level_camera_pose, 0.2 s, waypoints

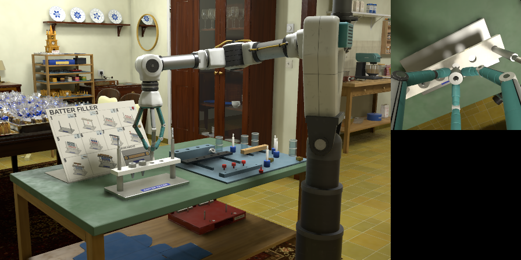R -157 359 1539, 1 100 -1, 97 -1 -26, 21, tips 0 -17 199, 14 8 199, -15 9 199. Base. Camera 507, 0 19 98, 100 0 0
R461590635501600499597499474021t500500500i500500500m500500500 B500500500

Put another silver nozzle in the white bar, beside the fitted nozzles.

R461592635502600499597498474007t500509497i487491495m514492495
